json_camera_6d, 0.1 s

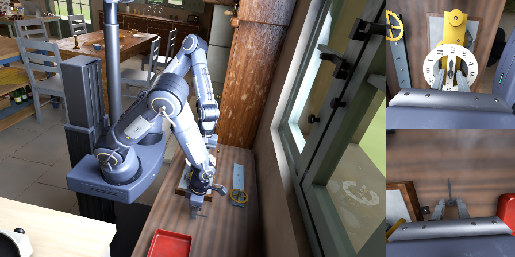R 6 326 917, -12 86 50, -17 48 -86, 29. L 36 130 1064, -12 86 50, -98 -19 10, 29. Base. Camera 750, 12 -86 -50
{"right": {"position": [0.006, 0.326, 0.917], "rotation": [0.978, 0.187, -0.088, -0.169, 0.477, -0.862], "gripper": 0.029}, "left": {"position": [0.036, 0.130, 1.064], "rotation": [-0.175, 0.476, -0.862, -0.978, -0.187, 0.095], "gripper": 0.029}, "base": [0.000, 0.000, 0.000]}

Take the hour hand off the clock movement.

{"right": {"position": [0.006, 0.326, 0.917], "rotation": [0.978, 0.187, -0.088, -0.169, 0.477, -0.862], "gripper": 0.029}, "left": {"position": [0.036, 0.132, 1.065], "rotation": [-0.175, 0.475, -0.862, -0.978, -0.187, 0.096], "gripper": 0.000}, "base": [0.000, 0.000, 0.000]}
